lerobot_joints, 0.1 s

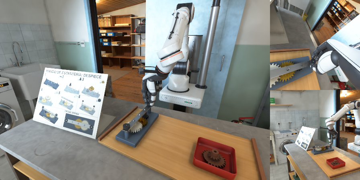R joints -7 17 104 -57 109 111, 495 -49 966, 0 1 -100, -68 -73 -1, 20, tips 21 46 176, 34 87 178, 8 87 178, -15 61 80, -31 59 72. Torso joints 484. Base. Camera 1104 210 1306, -80 -46 -38, -49 87 -2
{"j1.pos": -6.7, "j2.pos": 16.5, "j3.pos": 103.7, "j4.pos": -57.3, "j5.pos": 108.5, "j6.pos": 111.2, "grip.pos": 15, "thumb_x.pos": 21.4, "thumb_y.pos": 46.0, "thumb_z.pos": 175.9, "index_x.pos": 33.6, "index_y.pos": 87.4, "index_z.pos": 177.8, "middle_x.pos": 8.3, "middle_y.pos": 86.9, "middle_z.pos": 177.6, "ring_x.pos": -14.6, "ring_y.pos": 61.0, "ring_z.pos": 79.6, "little_x.pos": -31.0, "little_y.pos": 59.1, "little_z.pos": 72.2, "t1.pos": 483.7, "forward.pos": 0.0, "left.pos": 0.0, "turn_left.pos": 0.0}

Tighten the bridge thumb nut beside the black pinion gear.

{"j1.pos": -6.9, "j2.pos": 16.2, "j3.pos": 104.1, "j4.pos": -57.5, "j5.pos": 108.1, "j6.pos": 110.7, "grip.pos": 15, "thumb_x.pos": 21.4, "thumb_y.pos": 45.0, "thumb_z.pos": 175.9, "index_x.pos": 33.6, "index_y.pos": 88.4, "index_z.pos": 177.8, "middle_x.pos": 8.3, "middle_y.pos": 87.9, "middle_z.pos": 177.6, "ring_x.pos": -15.0, "ring_y.pos": 61.5, "ring_z.pos": 79.2, "little_x.pos": -30.3, "little_y.pos": 59.1, "little_z.pos": 72.2, "t1.pos": 483.7, "forward.pos": -0.1, "left.pos": 0.0, "turn_left.pos": 0.0}
